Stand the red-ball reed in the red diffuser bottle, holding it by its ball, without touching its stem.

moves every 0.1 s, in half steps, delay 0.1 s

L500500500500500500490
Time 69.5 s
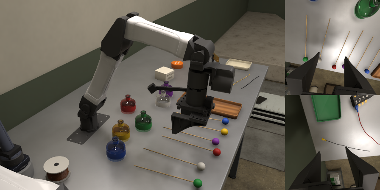C528 R465624304498600502541499591075 L525626439498600500541501591075

L512504499500500498500
L534512495501498496489
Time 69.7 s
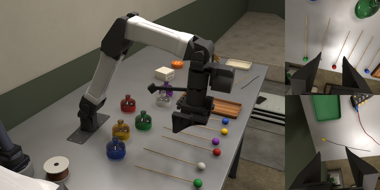C528 R465624304498600502541499591075 L525626440498600500541500591065

L557522490500498492500
L579532487500498490490
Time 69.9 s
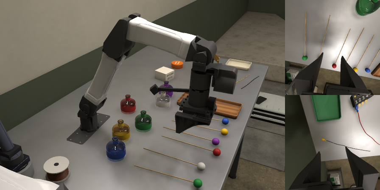C528 R465624304498600502541499591075 L529627439500600500540500592054

L588538489499498488500
L592542492501498485500
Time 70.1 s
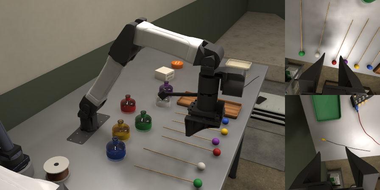C528 R465624304498600502541499591075 L537630437504600500540499592044

L587542493501498485500
L576538494501498487500
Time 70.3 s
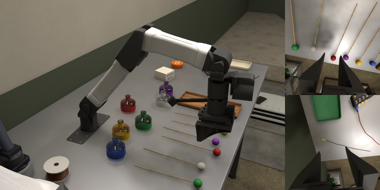C528 R465624304498600502541499591075 L546634436509600500539496592044

L560532495500498490500
L547526498500498492500
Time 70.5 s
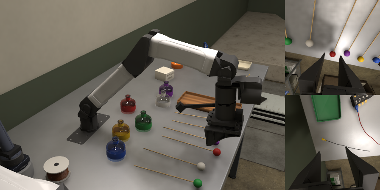C528 R465624304498600502541499591075 L554638435514599500538495593044

L529518500
L516510500
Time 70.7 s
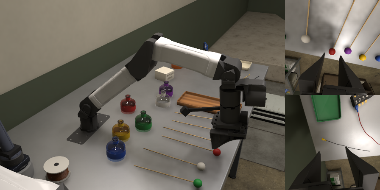C528 R465624304498600502541499591075 L556639435515599500537494593044

hold
hold
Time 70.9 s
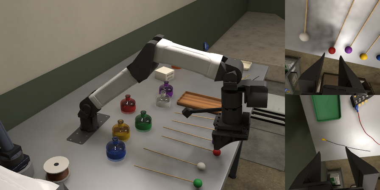C528 R465624304498600502541499591075 L557640435516599500537494593044

L503506503
L501514504505500503500
L501522504508500507500
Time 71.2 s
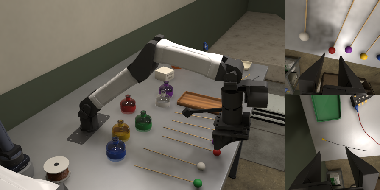C528 R465624304498600502541499591075 L557640435516599500537494593044

L504532507508500508500
L503534503506500509500
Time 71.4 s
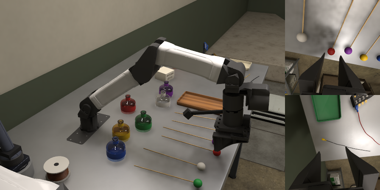C528 R465624304498600502541499591075 L557642435513599503537493593044

L502532502504500507500
L503528503
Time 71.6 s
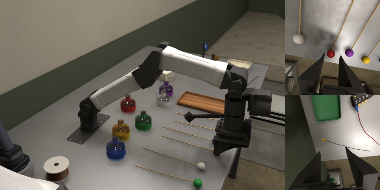C528 R465624304498600502541499591075 L558646435510599504537492592044

L500522500502500502500
L498516500
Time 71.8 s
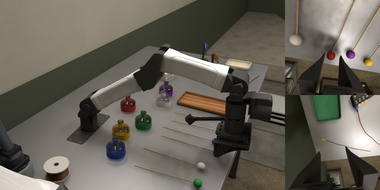C528 R465624304498600502541499591075 L558648435510599504537492592044

hold
L498510502
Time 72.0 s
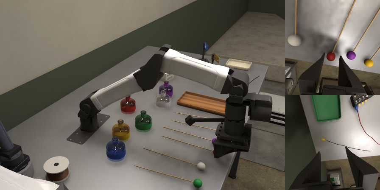C528 R465624304498600502541499591075 L558648435510599505537492592044

hold
hold
L500504502500500500478
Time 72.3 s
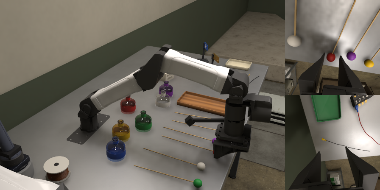C528 R465624304498600502541499591075 L558649435510599505537492592044

hold
hold
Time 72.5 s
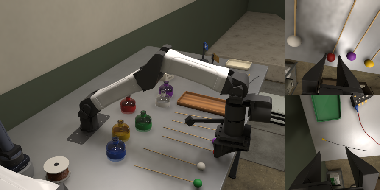C528 R465624304498600502541499591075 L558649436510599504537492593025

hold
L498490500502500498500
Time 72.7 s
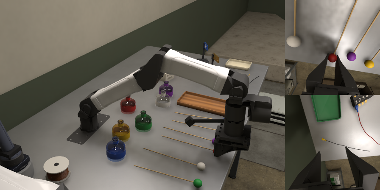C528 R465624304498600502541499591075 L558649435510599504537492592024

L495464503503502493500
L490430508504502489500
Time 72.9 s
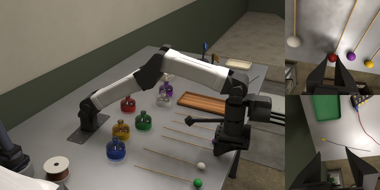C528 R465624304498600502541499591075 L557648436510599505537491592024

L486398511502504483500
L478382513504504479500
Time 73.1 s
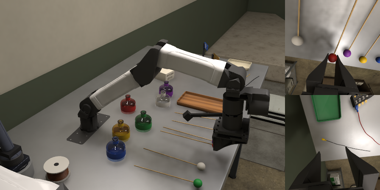C528 R465624304498600502541499591075 L556638437515599506538488592024

L469380517504504479500
L462388523504504481500
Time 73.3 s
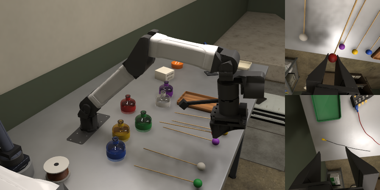C528 R465624304498600502541499591075 L554629438522597507538485591024

L458394532504504481500
L453398537504502481500
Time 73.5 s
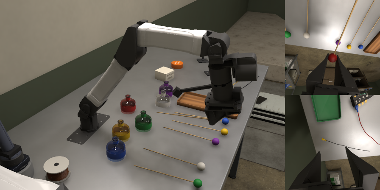C528 R465624304498600502541499591075 L551618440528596507538482591024

L445398541502500479500
L443400547499498476500
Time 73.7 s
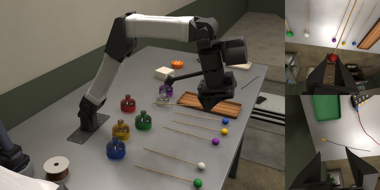C528 R465624304498600502541499591075 L547609444535593508537479591024

L440408554496496472500
L452426564491492469500
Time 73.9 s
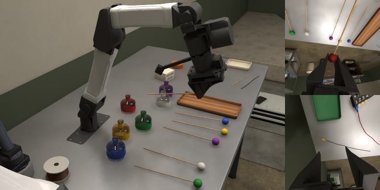C528 R465624304498600502541499591075 L541599448543590507534476591024

L465448573485488468500
L474466579481486469500
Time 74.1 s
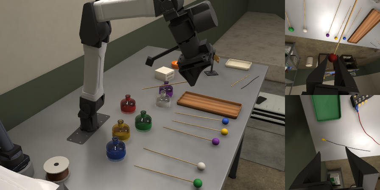C528 R465624304498600502541499591075 L537592455552585506528476593024

L475476583481486469500
L463474586481484469500
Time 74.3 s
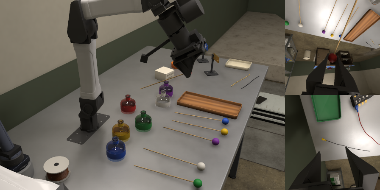C528 R465624304498600502541499591075 L534589463560580503521480596024

L445466584483484469500
L433464578483482467500
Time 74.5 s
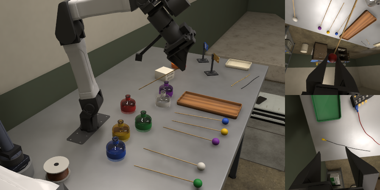C528 R465624304498600502541499591075 L531587472568573502513484598024

L433468570484482467500
L441476568485480468500
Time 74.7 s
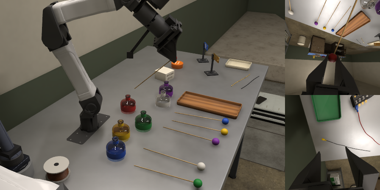C528 R465624304498600502541499591075 L524583479576565503505489599024

L451482566487480470500
L457486565487480468500
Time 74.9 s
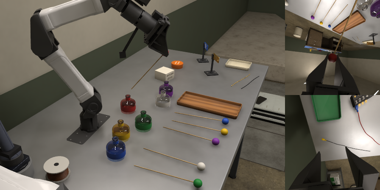C528 R465624304498600502541499591075 L518580486582557506497493600024

L456484563489480468500
L452482560493478467500
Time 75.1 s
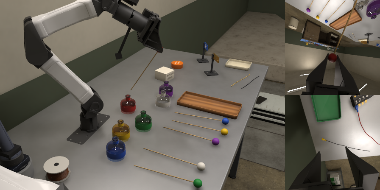C528 R465624304498600502541499591075 L514579493587548510489499599024

L444482553495476468500
L442488543495474468500
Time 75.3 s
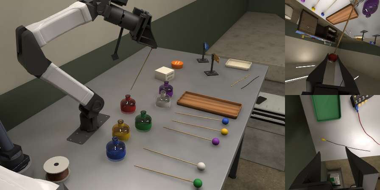C528 R465624304498600502541499591075 L507577500591537519478503598024

L443490537494474471500
L450496531494476473500
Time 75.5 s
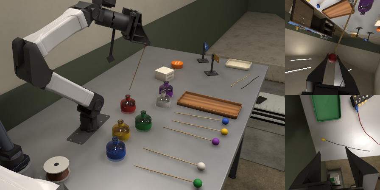C528 R465624304498600502541499591075 L503576503592530525472506596024

L457500528494478475500
L466504522495482479500
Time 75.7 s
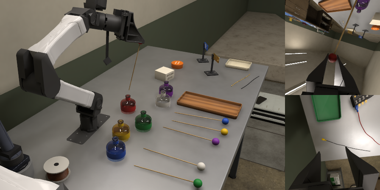C528 R465624304498600502541499591075 L498576507592522533464511593024

L474500514499486484500
L482500510499490488500
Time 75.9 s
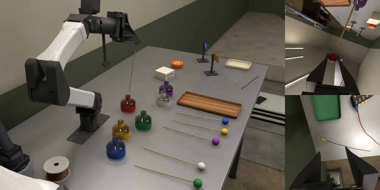C528 R465624304498600502541499591075 L495577508591517538460515590024

hold
hold
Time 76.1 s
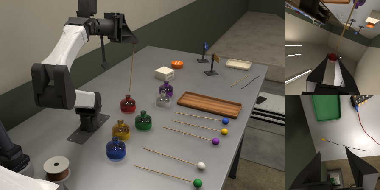C528 R465624304498600502541499591075 L493577509590514540458516589024

hold
L504502499505506503500
